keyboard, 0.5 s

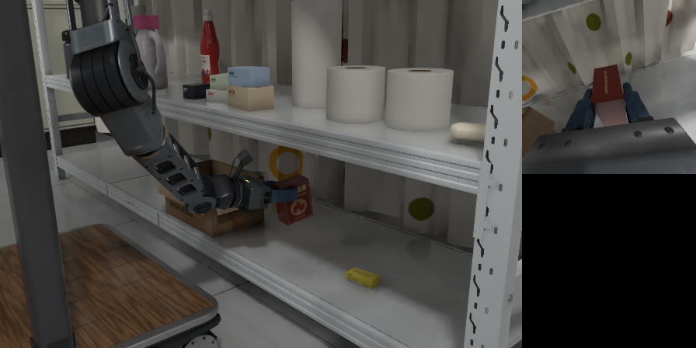R 50 377 1160, 86 15 49, 49 6 -87, 45. Camera 631, -1 28 96, 100 2 0

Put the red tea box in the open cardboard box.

> a87 r63 w45 i1 l4 x10
